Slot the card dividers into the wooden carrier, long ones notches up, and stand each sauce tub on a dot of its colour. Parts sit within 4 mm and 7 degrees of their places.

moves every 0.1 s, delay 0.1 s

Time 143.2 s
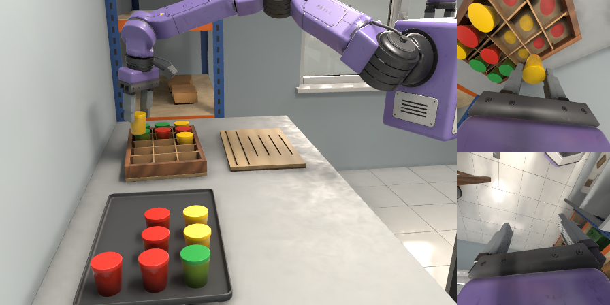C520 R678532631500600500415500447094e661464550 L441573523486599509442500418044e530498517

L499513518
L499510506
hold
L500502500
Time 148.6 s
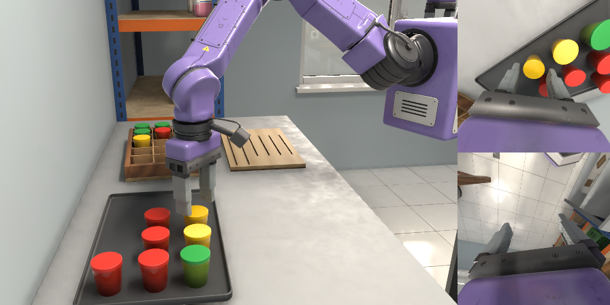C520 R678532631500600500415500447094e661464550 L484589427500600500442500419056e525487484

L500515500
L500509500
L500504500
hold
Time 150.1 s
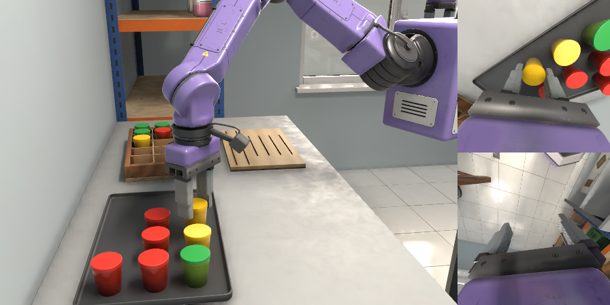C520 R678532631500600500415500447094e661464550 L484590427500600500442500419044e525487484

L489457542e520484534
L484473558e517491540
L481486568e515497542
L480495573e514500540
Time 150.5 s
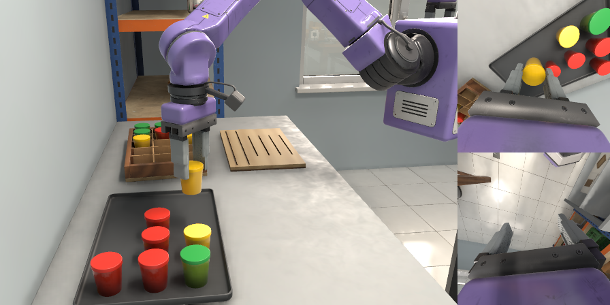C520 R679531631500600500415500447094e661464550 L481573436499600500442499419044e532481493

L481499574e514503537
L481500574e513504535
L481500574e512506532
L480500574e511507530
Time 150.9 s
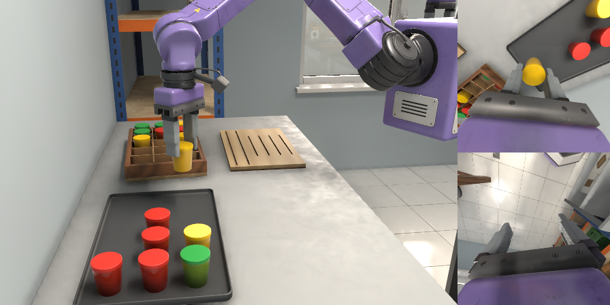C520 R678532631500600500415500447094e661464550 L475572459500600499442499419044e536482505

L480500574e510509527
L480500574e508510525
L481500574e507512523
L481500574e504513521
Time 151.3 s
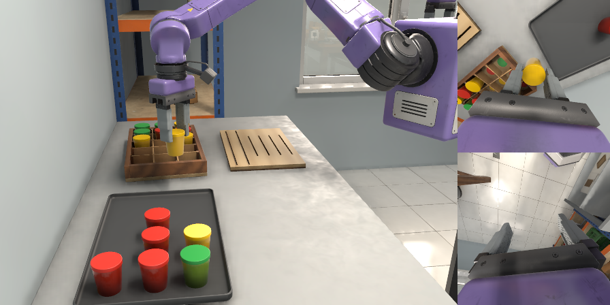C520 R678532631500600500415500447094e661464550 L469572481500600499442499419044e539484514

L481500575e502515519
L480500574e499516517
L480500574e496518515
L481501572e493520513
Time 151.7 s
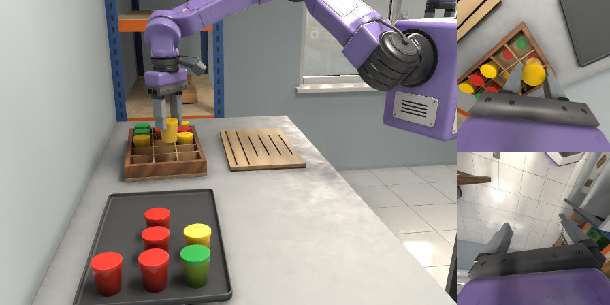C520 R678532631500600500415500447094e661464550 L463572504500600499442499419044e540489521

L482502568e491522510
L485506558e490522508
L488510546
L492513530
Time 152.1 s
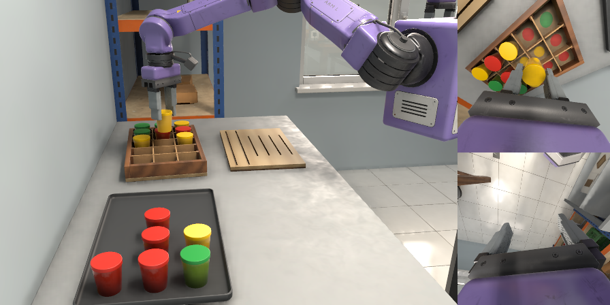C520 R678532631500600500415500447094e661464550 L457573526500600499442499419044e538495524

L495513516
L498509506
L499505501500499500500
hold
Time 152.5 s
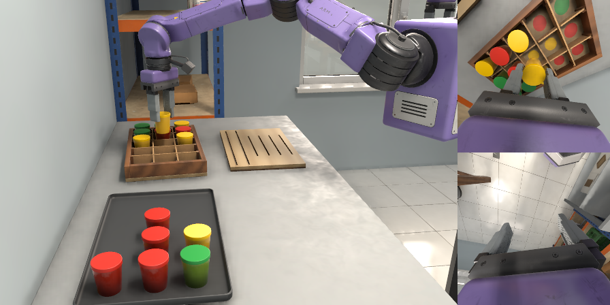C520 R678532631500600500415500447094e661464550 L455576533500600499442500419044e536500525

hold
hold
hold
L501509499501500500500
L502519499
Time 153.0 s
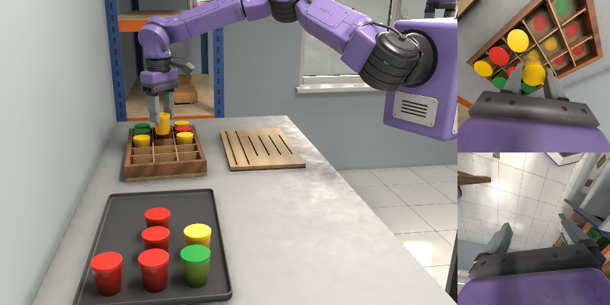C520 R678532631500600500415500447094e661464550 L455577533500600499443500418044e536500525

L502530499
L501535500
L501533499
L500527500e497515505
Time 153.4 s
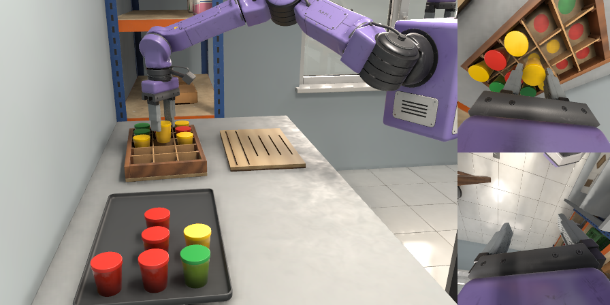C520 R679532631500600500415500447094e661464550 L455584533500600500443500418044e535503526

L501519500
L500511500500500500512
L500506500
L500502500
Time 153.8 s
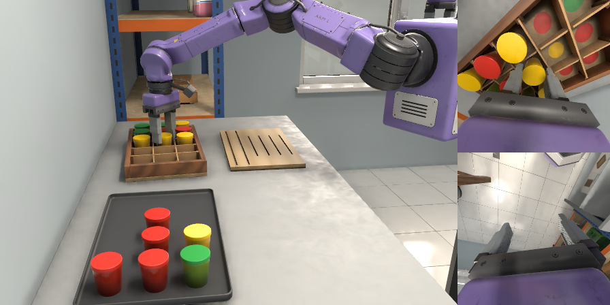C520 R678532631500600500415500447094e661464550 L455591533500600500443500418044e534507527

hold
hold
hold
L500487500
L500475497
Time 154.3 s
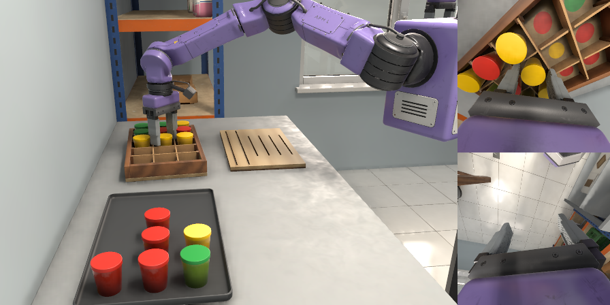C520 R678532631500600500415500447094e661464550 L455592533500600500443500418056e533507527

L502465484
L504463466
L506471448e507472488
L507481434e503476486
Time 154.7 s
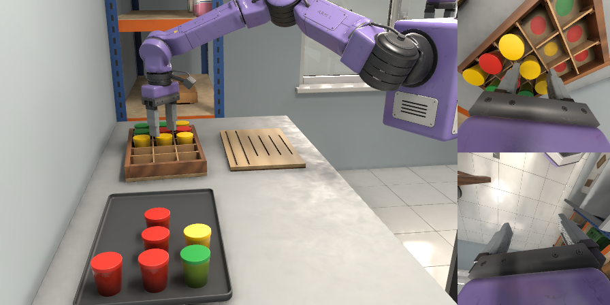C520 R678532631500600500415500447094e661464550 L456584529500600500443500418056e535501526

L508491427e500480484
L509497424e496483481
L509499423e493486478
L510500423e491489476
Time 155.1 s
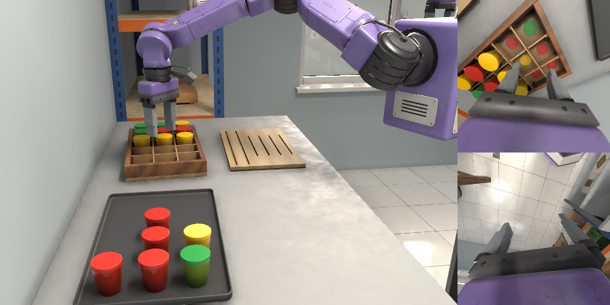C520 R679532631500600500415500447094e661464550 L457579511500600501443500418056e535494521

L509500423e489491474
L509500422e488492472
L509500422e486494470
L509500423499501500500e486496468
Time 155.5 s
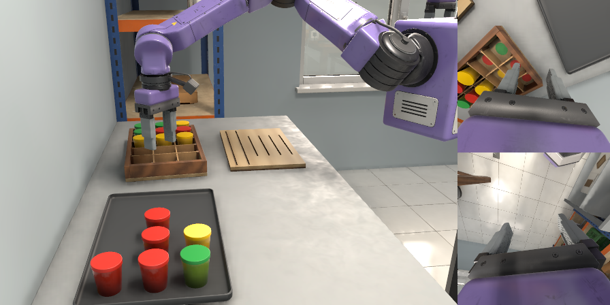C520 R679532631500600500415500447094e661464550 L460579485500600501443501418056e532491513

L510500423e485498466
L509500423e485500463
L509500423e485501461
L509500423e485504458
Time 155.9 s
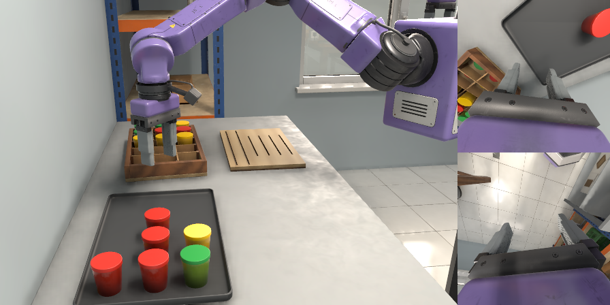C520 R678532631500600500415500447094e661464550 L463579461500600500442500419056e527490502

L509501425500500500500e486506458
L509503429e487508458
L508506439e488510463
L506510451
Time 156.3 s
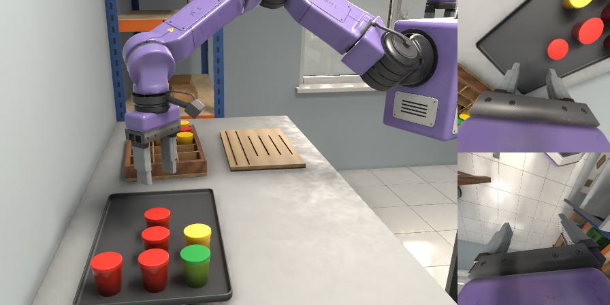C520 R678532631500600500415500447094e661464550 L465579441500600501442501419056e523491489

L504512468
L502513483
L501510493
hold
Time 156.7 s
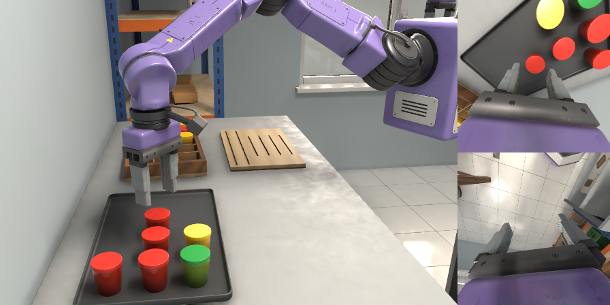C520 R678532631500600500415500447094e661464550 L467583425500600501442501419056e520494481

hold
hold
hold
L499508501
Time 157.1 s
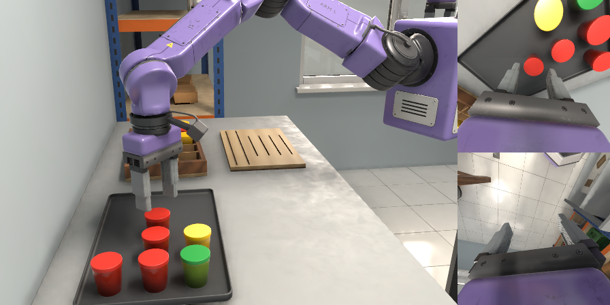C520 R678532631500600500415500447094e661464550 L467584425500600500442500419056e520495480

L498516501
L498523501
L499524500
L500521500
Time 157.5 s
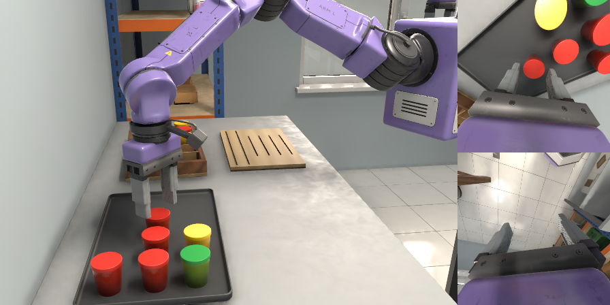C520 R679532631500600500415500447094e661464550 L467589425500600500442500419056e519497480

L500515500
hold
hold
hold
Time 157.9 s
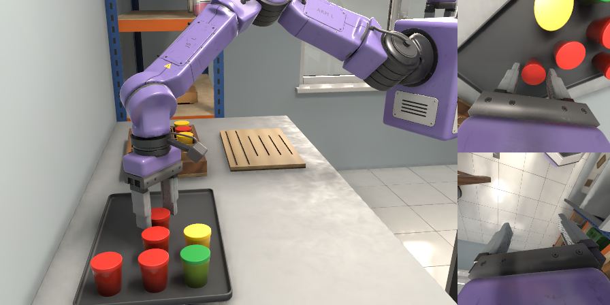C520 R678532631500600500415500447094e661464550 L467593425500600500442500419056e518499479

L500500500499500500486
hold
hold
hold
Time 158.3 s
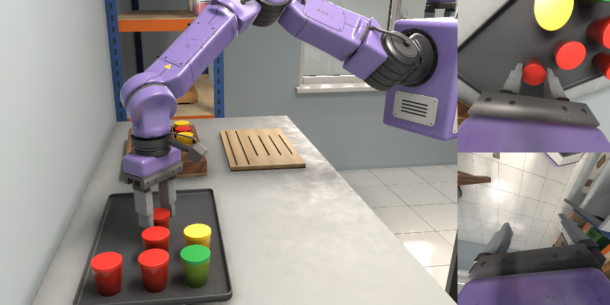C520 R678532631500600500415500447094e661464550 L467594425500600500442500419044e518499479

L500500500
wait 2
L500488500
L500475500
L500456501e510482509
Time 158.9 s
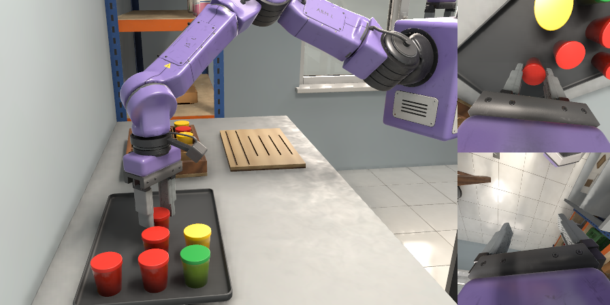C520 R678532631500600500415500447094e661464550 L467593425500600500442500419044e518499479

L501444506e514477513
L502446523e517475524
L503456542e520475534
L504472559e521479543
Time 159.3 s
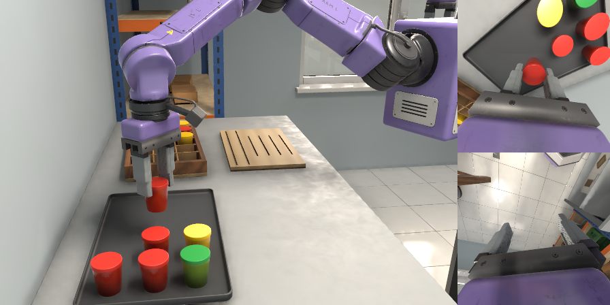C520 R678532631500600500415500447094e661464550 L466579427500600499442499419044e521493483

L504485570e522483547
L505494574e522488548
L505499576e523491547
L505500576e524494545
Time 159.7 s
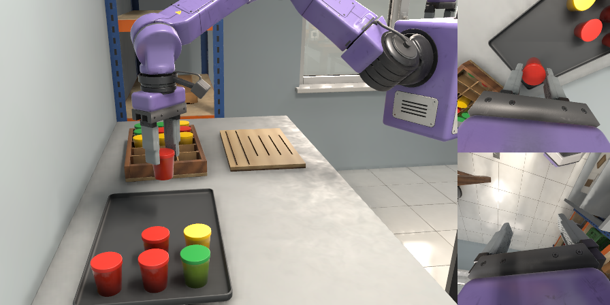C520 R678532631500600500415500447094e661464550 L468572449500600499442499419044e528487496

L505501576e525496542
L505501576501499500500e525498540
L505501576e525500537
L505501576e525501534
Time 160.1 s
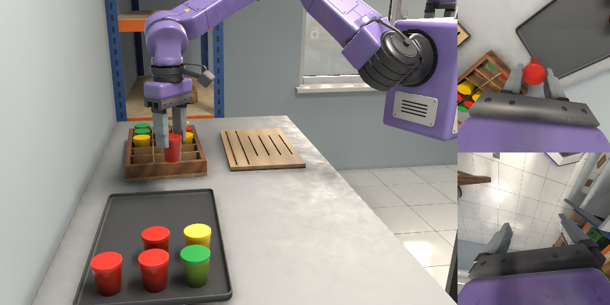C520 R678532631500600500415500447094e661464550 L469572472500600499442499418044e535485510

L505501576e525503532
L505500576e524504529
L505500576e523505527
L505501573e520507524
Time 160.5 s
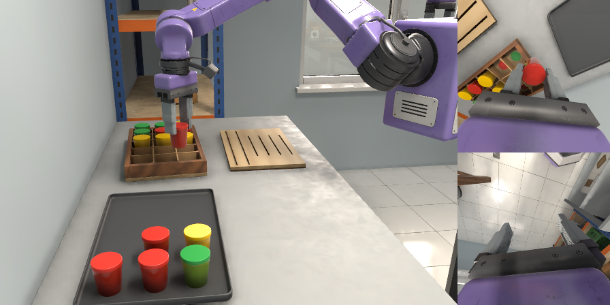C520 R678532631500600500415500447094e661464550 L470572495500600499443499418044e543486520

L505503569e517508521
L504506558e512509517
L503510546
L502512530
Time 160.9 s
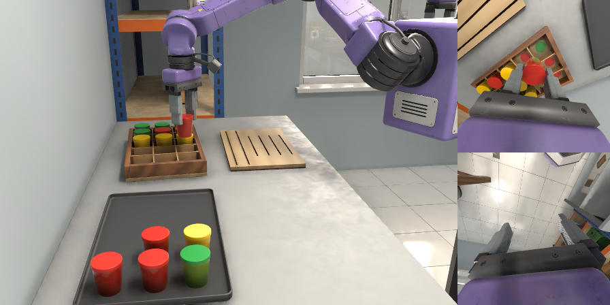C520 R679532631500600500415500447094e661464550 L472573515500600499443499418044e549488528

L501513516
hold
L500505502
hold
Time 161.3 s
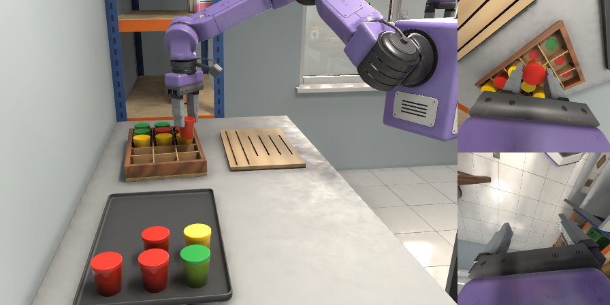C520 R678532631500600500415500447094e661464550 L472577521500600500443500418044e550490530

hold
L500500500
hold
L500501499
L500509499
L500519499
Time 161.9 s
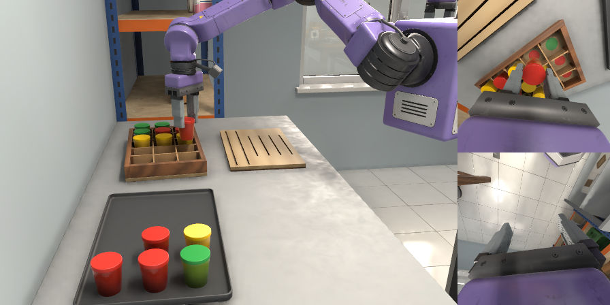C520 R678532631500600500415500447094e661464550 L472577521500600500443500418044e550491530

L500529499
L500535499e490517506
L500533499
L500528499
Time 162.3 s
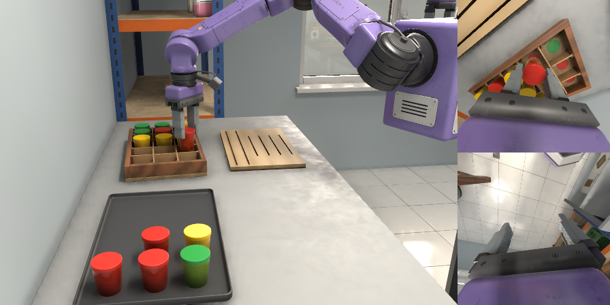C520 R678532631500600500415500447094e661464550 L472586521500600500443500418044e547493531

L501519500500500500500
L501512500500500500512
hold
hold
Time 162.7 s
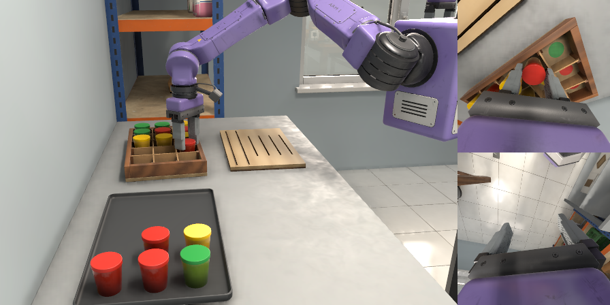C520 R678532631500600500415500447094e661464550 L472592521500600500443500418046e545497532

hold
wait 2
L500487500
L500474497
L498462484500498500500e506482492
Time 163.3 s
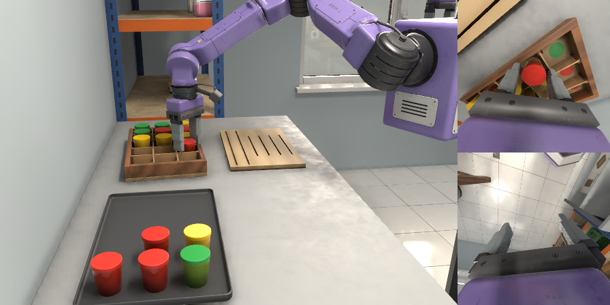C520 R678532631500600500415500447094e661464550 L472592521500600500443500418056e545497532

L496459468501496501500e503480487
L493466449501494501500
L491477436501493502500
L490486427501492502500
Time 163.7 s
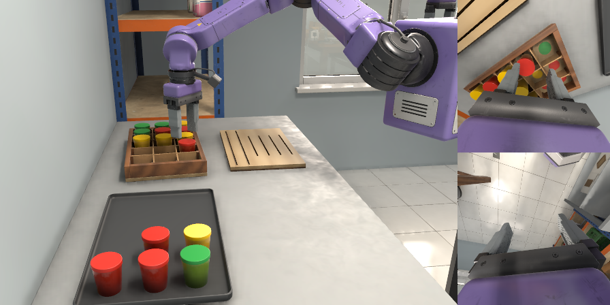C520 R679532631500600500415500447094e661464550 L471580514499600500445500416056e547491529

L489492424501492502500e478491471
L490494423501492502500e476495469
L490495423501491503500e474498468
L490496422501491503500e474499465
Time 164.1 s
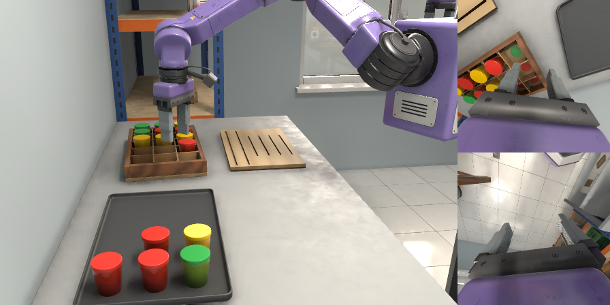C520 R678532631500600500415500447094e661464550 L468577494497600502451500413056e540488519

L489497422501491503500e474500462
L489498422501491503500e473503459
L489499422501491503500
L490500422500491503500
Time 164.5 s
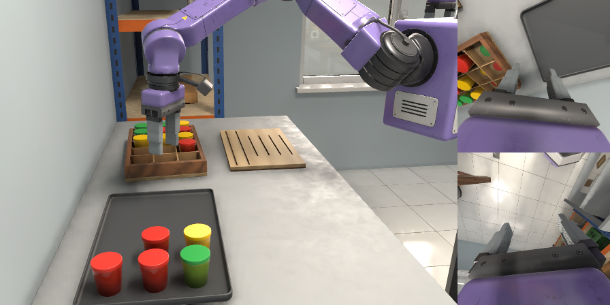C520 R679532631500600500415500447094e661464550 L464575467494600503461501408056e532487508

L490500422500492503500
L490501422500491503500e478513450
L489502422500491503500e480516448
L489503422500491503500e482520446
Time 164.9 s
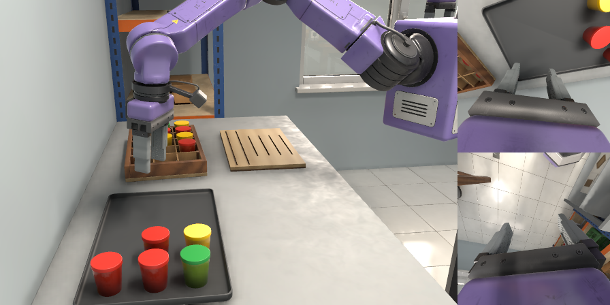C520 R679532631500600500415500447094e661464550 L461575443491600503470501405056e525490493

L489504422500491503500e485523444
L489505422500491504500e488526441
L489505422500491504500e491530439
L489506424500492504500e495535438
